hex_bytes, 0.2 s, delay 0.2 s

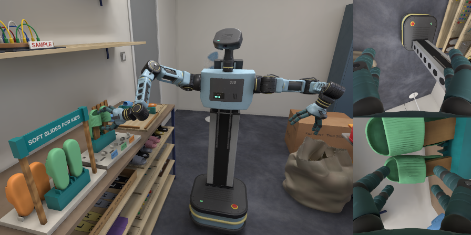R -385 401 1005, -93 26 27, 20 95 -25, 68, tips 19 -42 131, 19 41 131, -19 42 131, -19 -42 131. L 664 456 1008, -32 92 22, -92 -36 16, 112, tips 19 66 131, 19 -66 131, -19 -66 131, -19 66 131. Base. Camera 594, -1 37 93, 100 2 0

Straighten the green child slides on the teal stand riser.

8007FE877800800800648800800800800800800800800800800800800800800800800800800000800800800800800800800800800800800800800800800
